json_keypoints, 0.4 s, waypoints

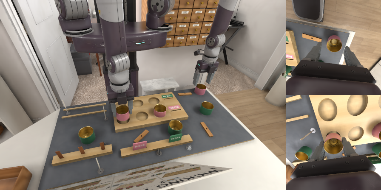R 351 -48 79, 0 0 -100, 0 100 0, 55. L 224 403 81, 0 -1 -100, 0 100 -1, 72. Base. Camera 796 -77 513, -76 20 -62, 24 97 1
{"right": {"points": [350.9, -47.9, 198.8, 350.8, -85.7, 78.9, 350.7, -11.0, 78.7]}, "left": {"points": [223.6, 403.9, 200.5, 223.5, 448.9, 80.2, 223.6, 356.8, 80.9]}, "base": [0.0, 0.0, 0.000]}

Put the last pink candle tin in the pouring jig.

{"right": {"points": [350.8, -48.1, 196.9, 351.1, -80.4, 76.9, 351.1, -15.6, 76.9]}, "left": {"points": [223.7, 405.4, 200.9, 223.2, 451.3, 80.9, 223.2, 359.2, 81.0]}, "base": [0.1, 0.1, 0.000]}
